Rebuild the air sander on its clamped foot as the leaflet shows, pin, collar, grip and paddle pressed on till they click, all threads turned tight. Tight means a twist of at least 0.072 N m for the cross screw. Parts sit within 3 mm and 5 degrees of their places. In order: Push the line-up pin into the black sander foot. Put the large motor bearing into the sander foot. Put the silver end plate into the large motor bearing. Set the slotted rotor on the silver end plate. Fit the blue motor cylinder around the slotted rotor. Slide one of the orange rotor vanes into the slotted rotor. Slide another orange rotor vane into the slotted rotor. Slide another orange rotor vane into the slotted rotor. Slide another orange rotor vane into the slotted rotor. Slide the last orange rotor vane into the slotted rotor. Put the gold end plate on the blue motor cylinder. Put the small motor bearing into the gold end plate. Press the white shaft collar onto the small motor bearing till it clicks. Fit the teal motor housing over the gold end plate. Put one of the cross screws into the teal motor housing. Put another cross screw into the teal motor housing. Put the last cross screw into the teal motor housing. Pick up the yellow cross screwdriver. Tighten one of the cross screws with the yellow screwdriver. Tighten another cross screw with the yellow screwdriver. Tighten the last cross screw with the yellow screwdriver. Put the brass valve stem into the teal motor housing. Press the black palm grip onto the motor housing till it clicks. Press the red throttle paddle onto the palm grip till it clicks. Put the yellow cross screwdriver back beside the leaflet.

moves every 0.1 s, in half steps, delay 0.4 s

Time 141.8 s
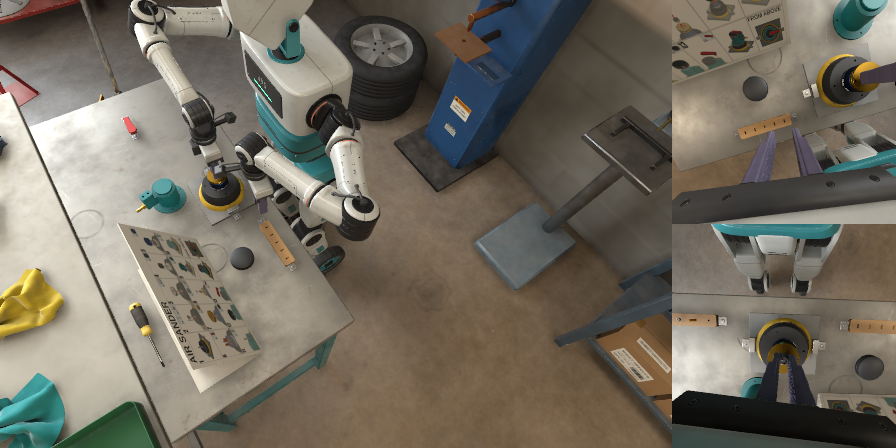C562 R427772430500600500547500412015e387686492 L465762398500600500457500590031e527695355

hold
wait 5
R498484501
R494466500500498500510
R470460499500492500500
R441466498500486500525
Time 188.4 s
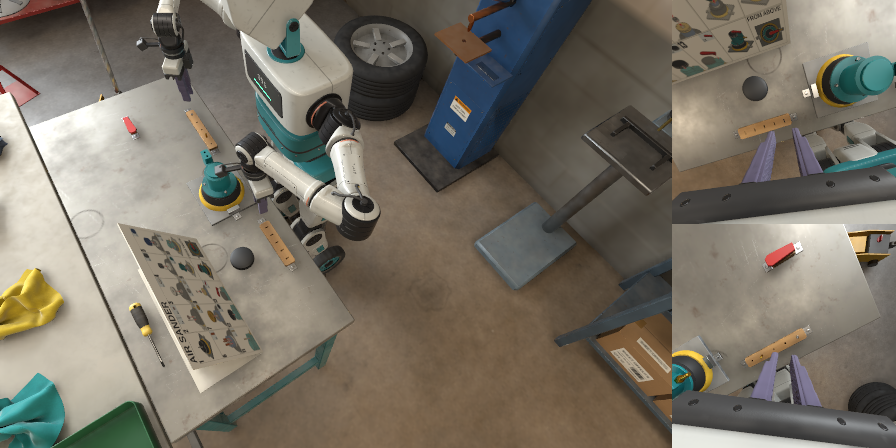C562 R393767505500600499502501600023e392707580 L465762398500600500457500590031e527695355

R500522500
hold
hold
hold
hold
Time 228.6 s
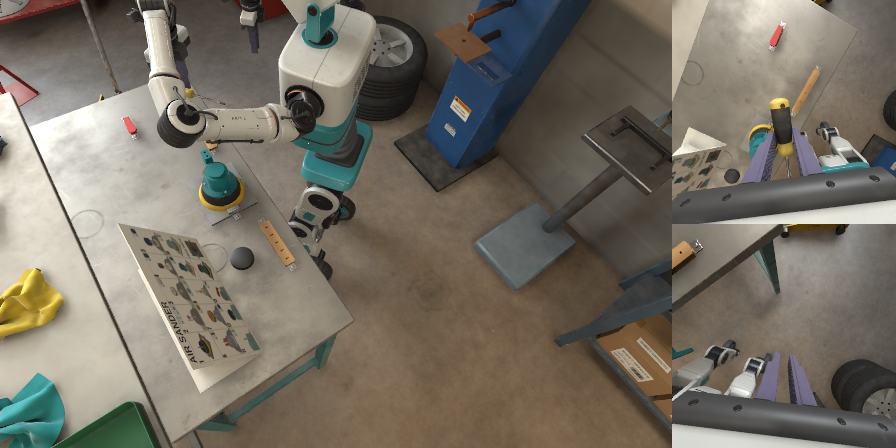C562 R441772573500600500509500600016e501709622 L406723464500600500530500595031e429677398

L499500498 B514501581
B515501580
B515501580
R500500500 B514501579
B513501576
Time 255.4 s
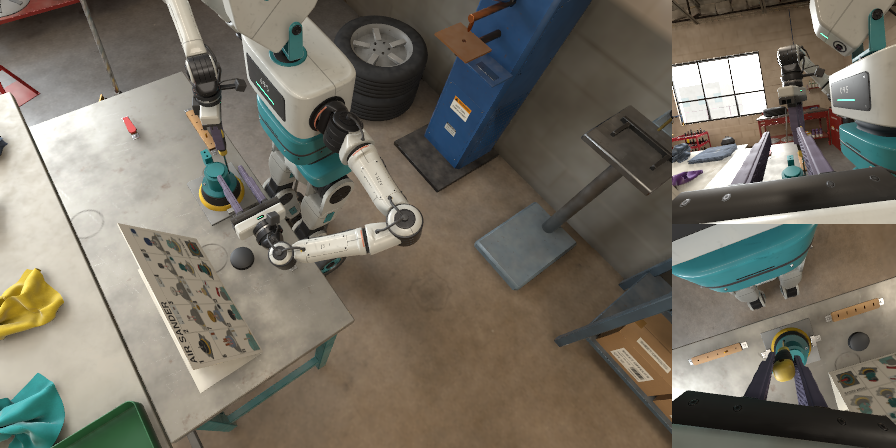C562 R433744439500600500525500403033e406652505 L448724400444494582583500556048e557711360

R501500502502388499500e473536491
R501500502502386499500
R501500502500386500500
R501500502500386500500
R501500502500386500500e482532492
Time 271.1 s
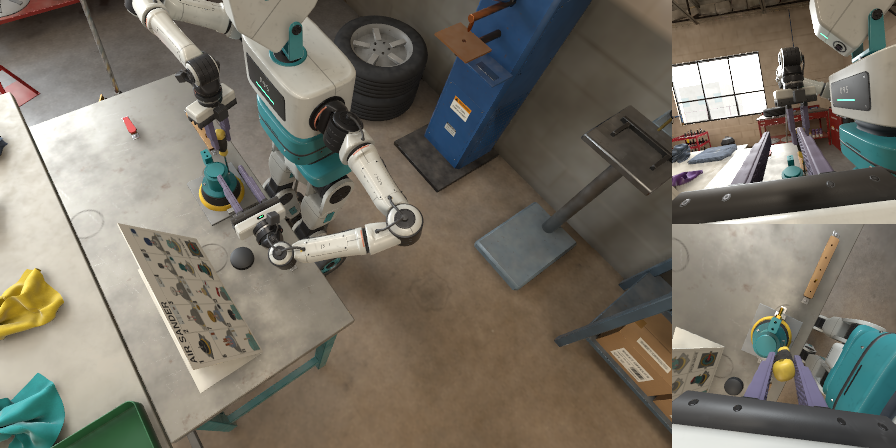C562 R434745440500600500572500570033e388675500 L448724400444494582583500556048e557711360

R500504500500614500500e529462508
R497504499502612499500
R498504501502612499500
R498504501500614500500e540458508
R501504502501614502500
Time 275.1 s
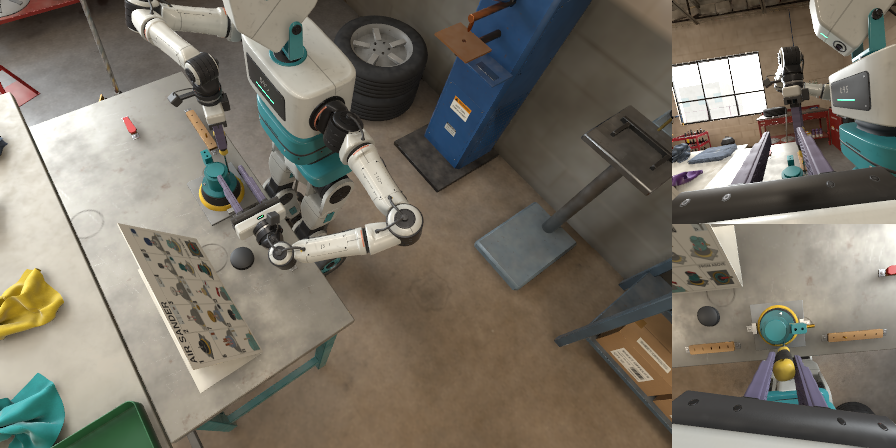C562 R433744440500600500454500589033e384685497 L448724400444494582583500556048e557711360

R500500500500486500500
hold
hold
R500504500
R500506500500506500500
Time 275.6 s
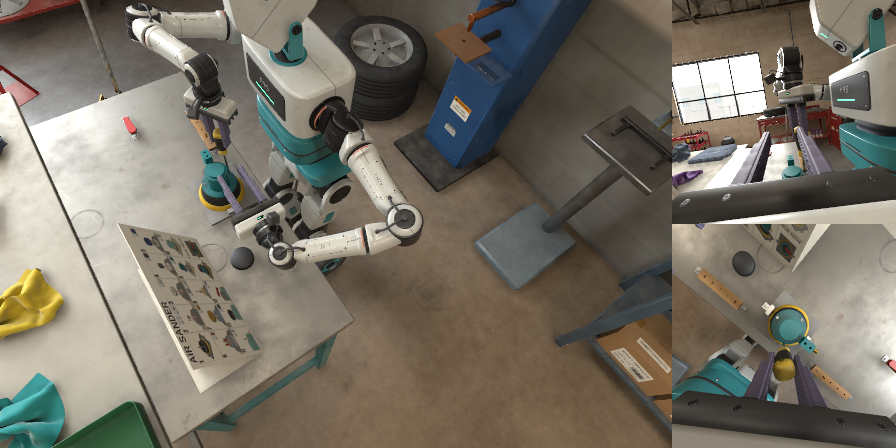C562 R433744440500600500408500538033e383691495 L448724400444494582583500556048e557711360

R498506501500534500500
R501504502502566499500
R501504502502592499500
R501502502502608499500e506468510
R501502502500614500500
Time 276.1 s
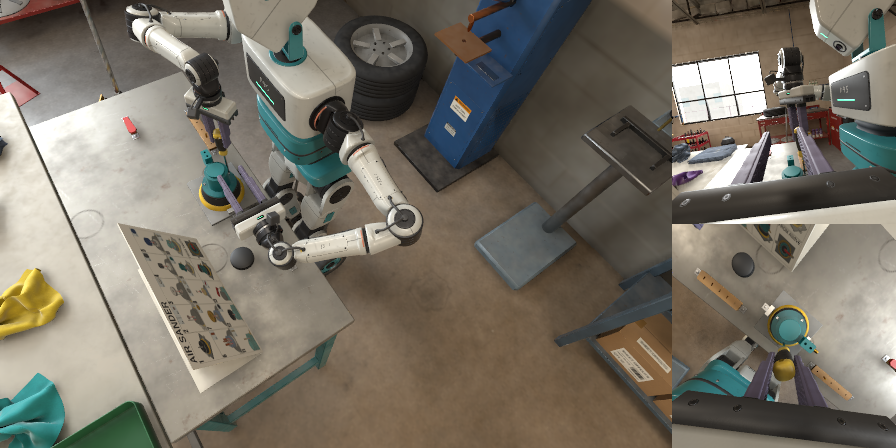C562 R433745440500600500410500543033e383691495 L448724400444494582583500556048e557711359

R503502501501614502500
R502502499503612501500
R500502500502612499500e512468508
R500502500500614500500
R500502500500614500500
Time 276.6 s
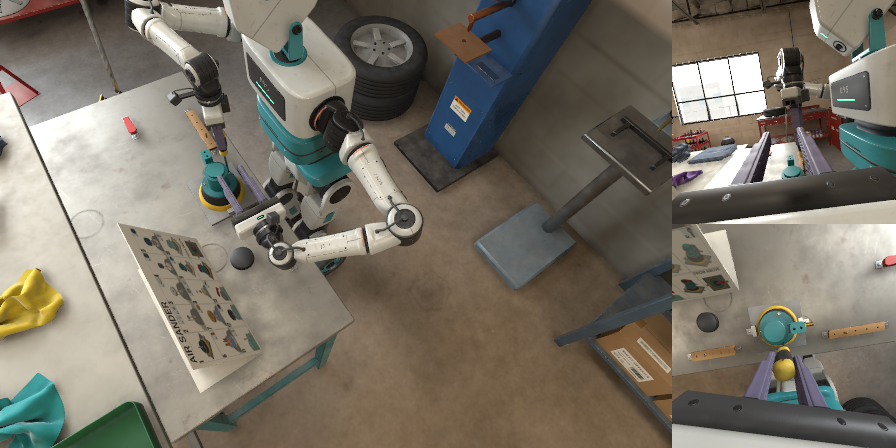C562 R434745440500600499482501598033e384685497 L448724400444494582583500556048e557711360

R500504500500614500500
R500504500502614499500e520462507
R500504500502614499500
R500504500501614502500
R500504500501614502500
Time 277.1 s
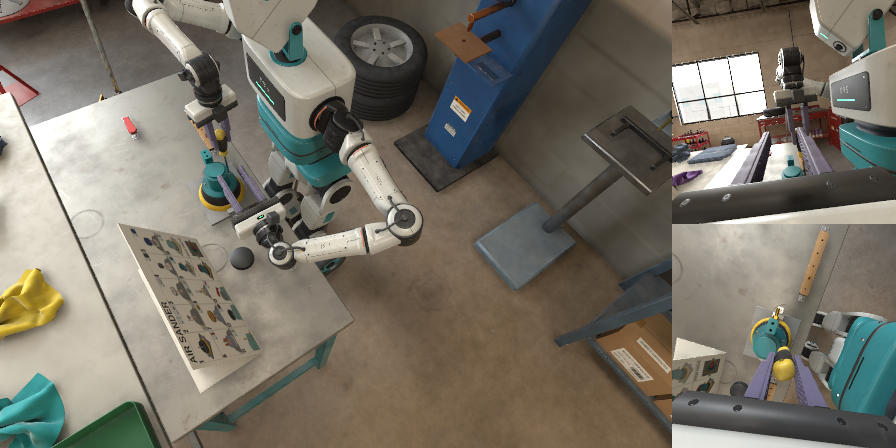C562 R434745440500600500578500562033e387676499 L448724400444494582583500556048e557711360

R499504498502614499500
R497504499502612499500e531460507
R498504501500612500500
R501504502501614502500
R500504500501614502500
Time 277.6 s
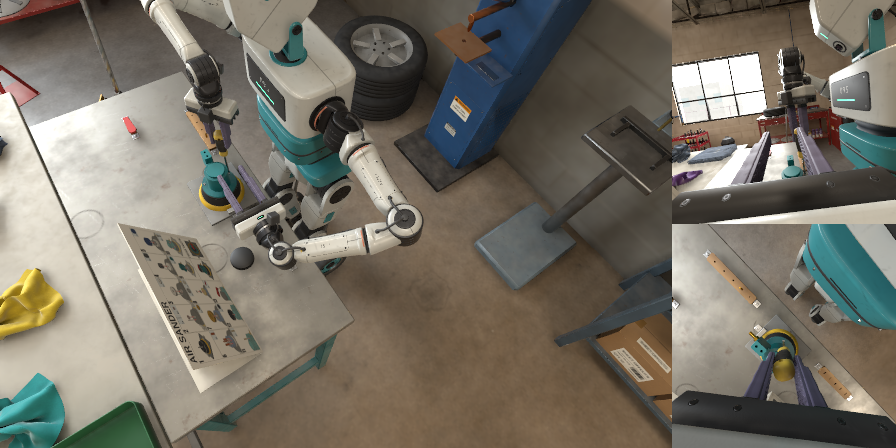C562 R434745440500600500591500459033e393666502 L448724400444494582583500556048e557711360

R498504501503614501500
R498504501500610500500
R499504503501598502500
R501504502501580502500
R501504502501546502500
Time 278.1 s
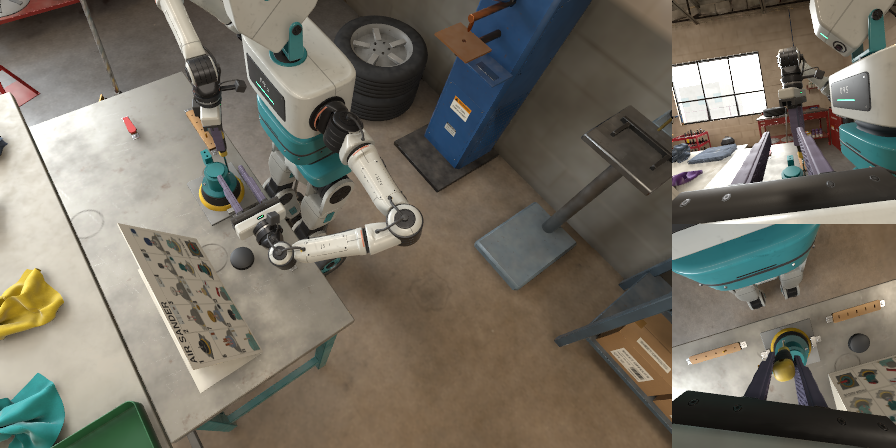C562 R433745439500600500506500400033e402656504 L448724400444494582583500556048e557711360

R500504500501516502500
R498504501
hold
R498502501
R498498501
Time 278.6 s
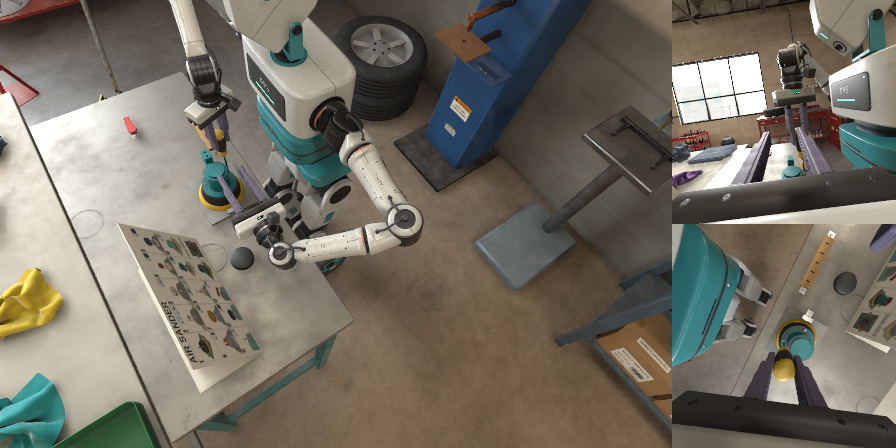C562 R433745440500600500440500420033e411649505 L448724400444494582583500556048e557711360

R500496500500492500500
R500496500500464500500
R500496500501432502500
R502498499500408500500e467524494
R502500499500392500500
R502500499500388500500
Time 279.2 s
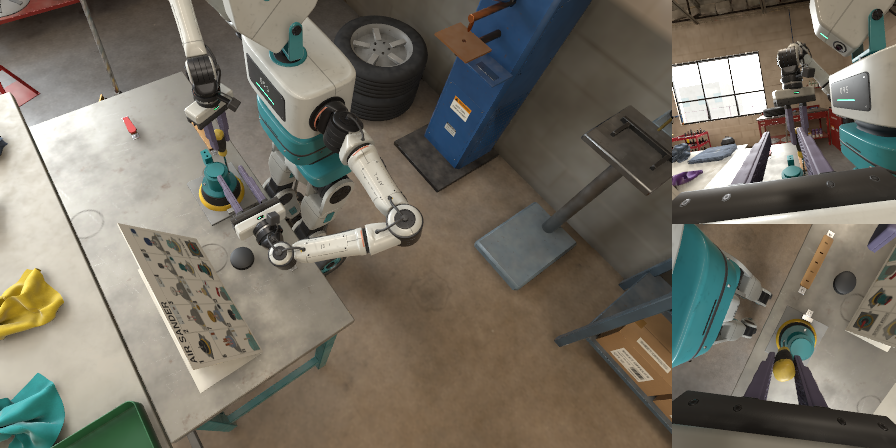C562 R433745440500600500441500419033e411649506 L448724400444494582583500556048e557711360

R502500499500388500500
R502500499500386500500
R500500500500386500500
R500500500500388500500e473536491
R503500501502388499500
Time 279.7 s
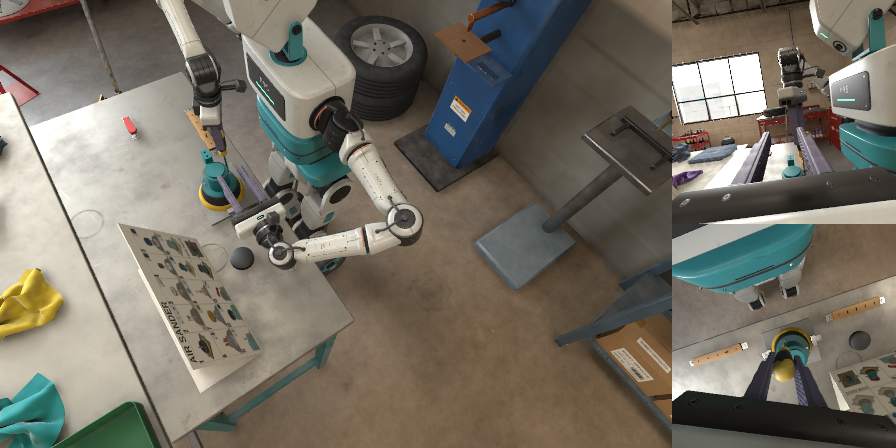C562 R433744440500600500524500403033e401656504 L448724400444494582583500556048e557711360

R503500501502386499500
R501500502500386500500
R499500503500386500500e483532494
R501500502500388500500
R501500502502388499500
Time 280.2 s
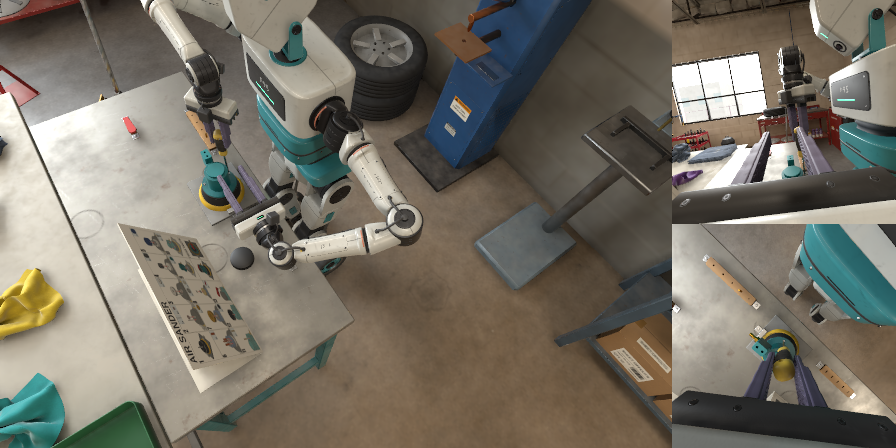C562 R434744440500600500597501476033e393667501 L448724400444494582583500556048e557711360

R499500503502386499500
R498500501500386500500e488530492
R500500500500386500500
R500500500500386500500
R500502500502386499500
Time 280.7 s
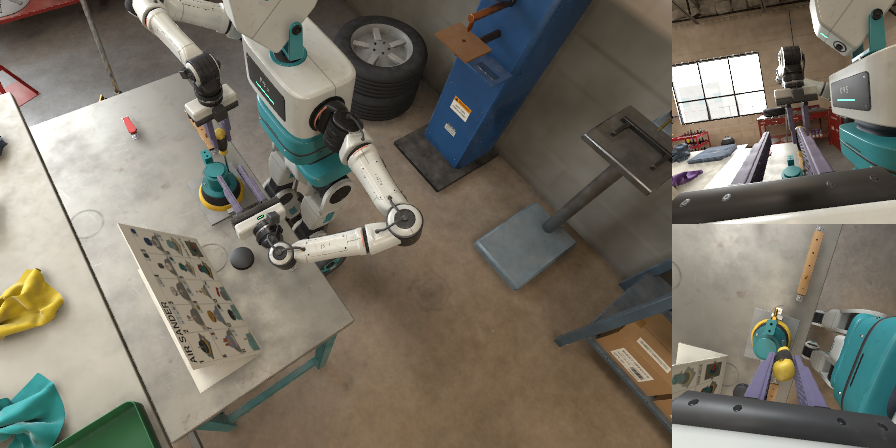C562 R434744440499600500567500574033e387677499 L448724400444494582583500556048e557711360

R498500501502388499500e494526491
R498500501500390500500
R498500501498400501500
R500500500500418500500
R499500498501454502500
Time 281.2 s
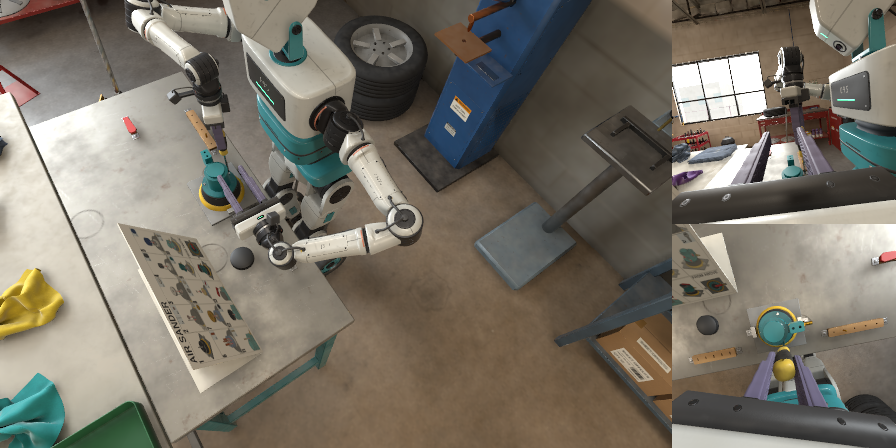C562 R433744440500600500465500594033e384687496 L448724400444494582583500556048e557711360

R499500498501486502500
hold
hold
R501504502
R500506500500506500500
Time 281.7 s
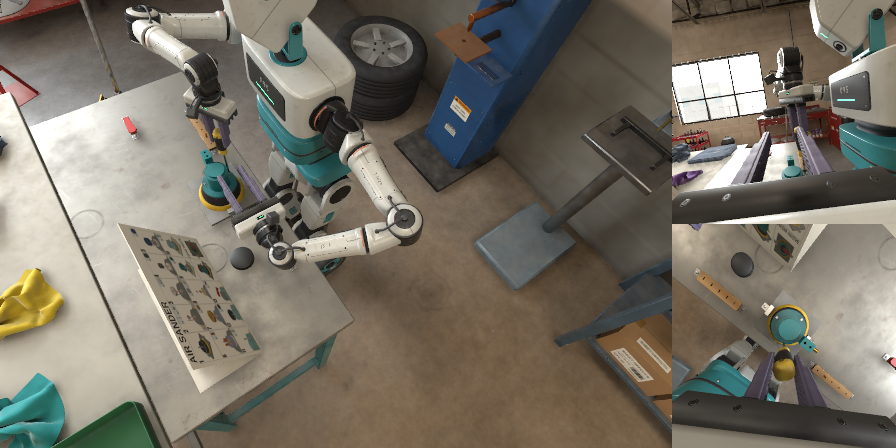C562 R433744440500600500408500540033e383692494 L448724400444494582583500556048e557711360

R498506501502534499500
R499504503502566499500
R501504502501592502500e504472509
R501502502501606502500
R501502502502612499500
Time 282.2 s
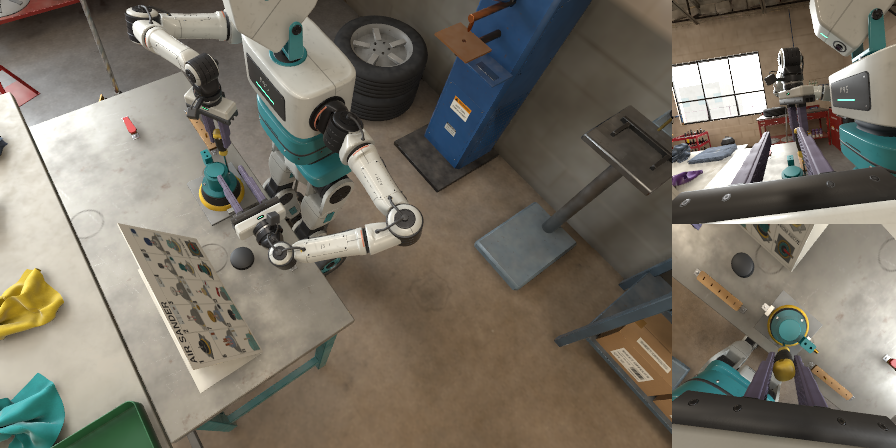C562 R433745440500600500410500544033e383692494 L448724400444494582583500556048e557711360

R500502500502614499500
R502502499503614501500e511464506
R503502501503614501500
R501502502501614502500
R500502500500614500500
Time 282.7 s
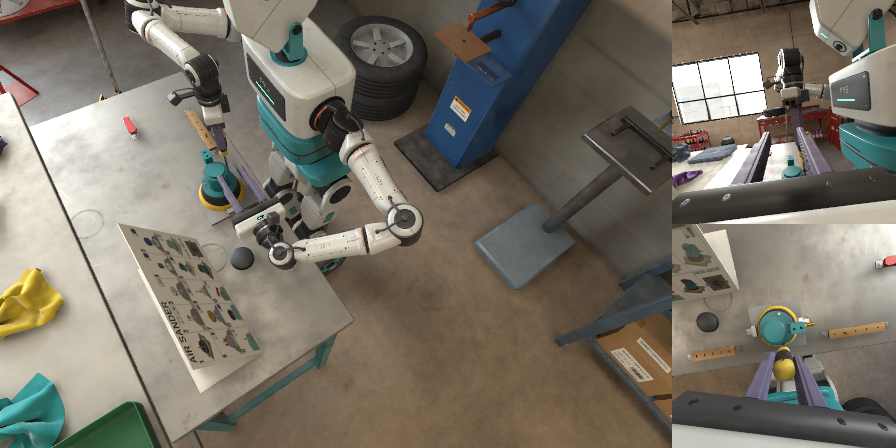C562 R433745440500600499482501598033e384686497 L448724400444494582583500556048e557711359

R500502500502614499500e516464509
R499502498502614499500
R500502500503612501500
R500502500501612502500
R500504500500614500500
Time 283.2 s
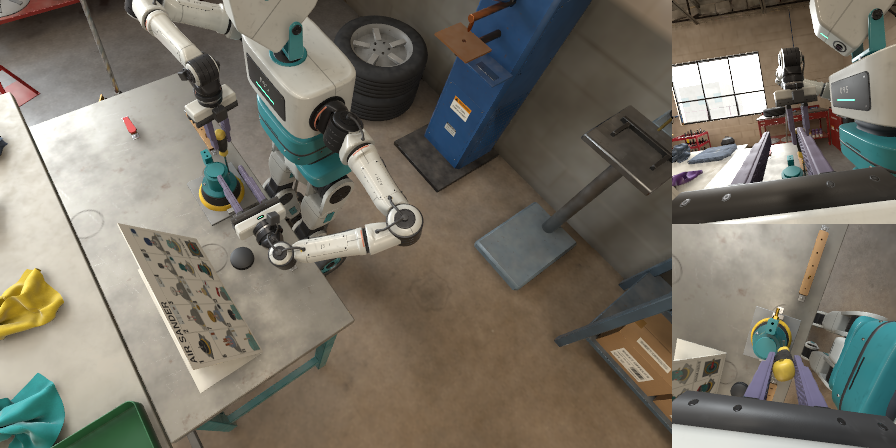C562 R434745440500600499579500561033e387678499 L448724400444494582583500556048e557711360

R498504501500614500500e526460507
R499504498502614499500
R499504498503614501500
R498504501501614502500
R499504503500614500500e538460509
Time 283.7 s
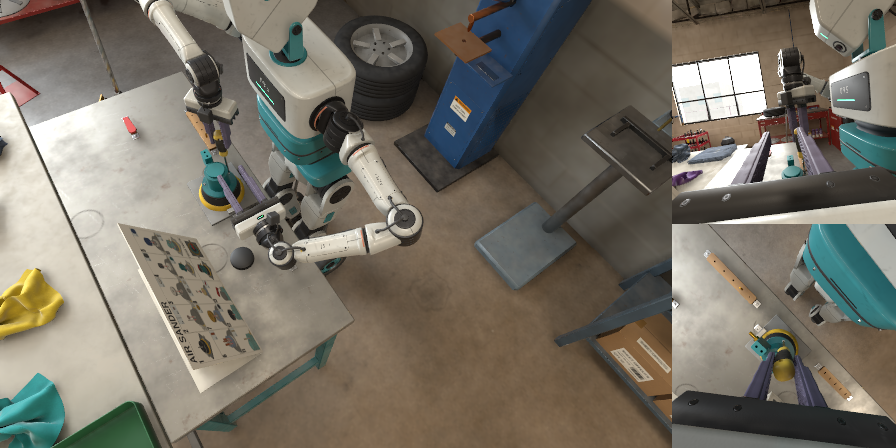C562 R434745440500600500591500459033e392668502 L448724400444494582583500556048e557711360

R498504501500614500500
R498504501501608502500
R498504501503578501500
R500500500500496500500
R500500500
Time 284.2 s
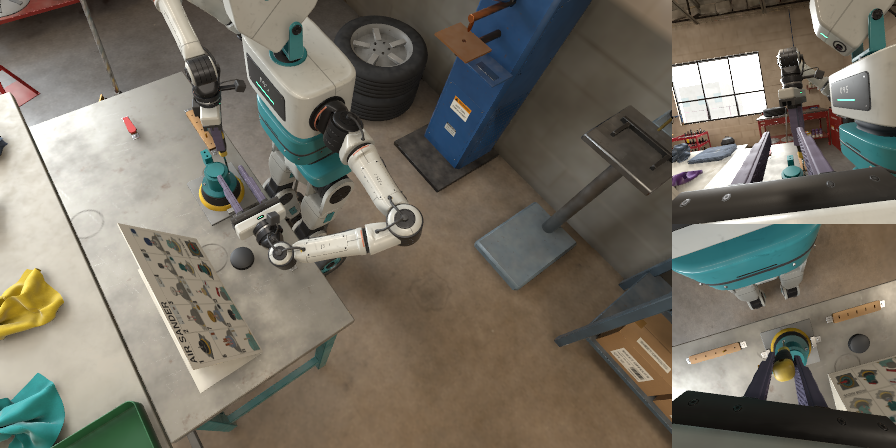C562 R433745440500600500506500400033e400657504 L448724400444494582583500556048e557711359

hold
hold
hold
R499502498500514500500
R499502498500530500500
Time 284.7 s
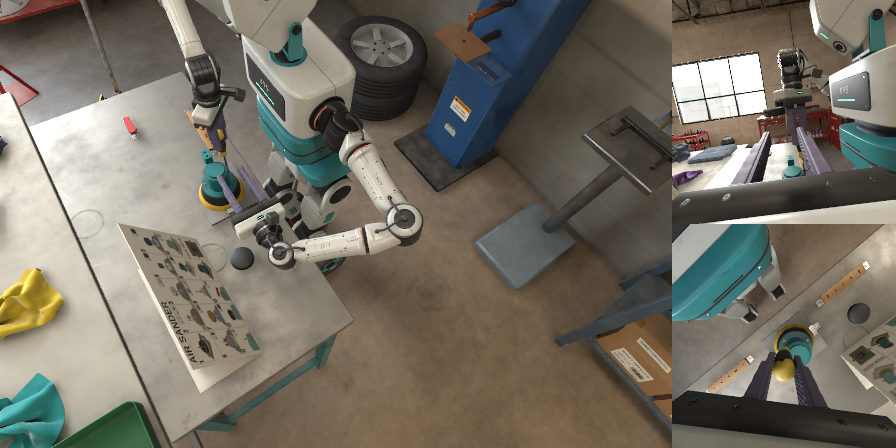C562 R433745440500600500478500402033e404653505 L448724400444494582583500556048e557711360

R499502498500534500500
R500504500500530500500
R500502500500520500500
hold
R500502500500506500500
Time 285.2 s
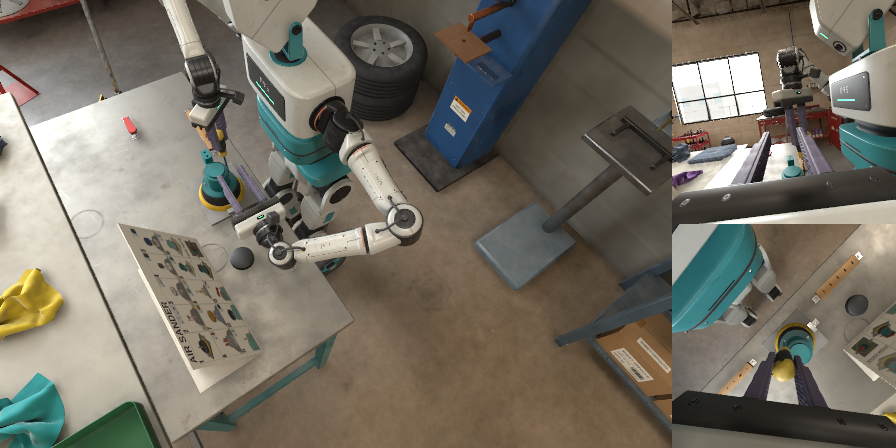C562 R433745440500600500464500407033e405653505 L448724400444494582583500556048e557711360

hold
hold
R500502500500496500500
R500498500500488500500
R502482499500488500500
